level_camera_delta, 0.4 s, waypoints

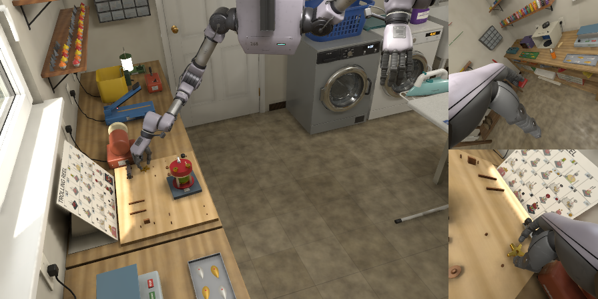R -467 1076 1394, -1 100 -2, -68 -3 -73, 19, tips 15 23 124, 23 70 126, 5 44 74, -11 40 66, -27 38 60. L 446 492 1017, 0 100 0, 24 0 97, 96, tips 15 12 123, 26 -105 124, 5 -106 125, -16 -106 122, -40 -102 103. Base. Camera 1127, -4 59 81, 100 7 0

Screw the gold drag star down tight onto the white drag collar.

R501519499500500500501t500500500i500500500m500500500r500500501l500500500 B500500500
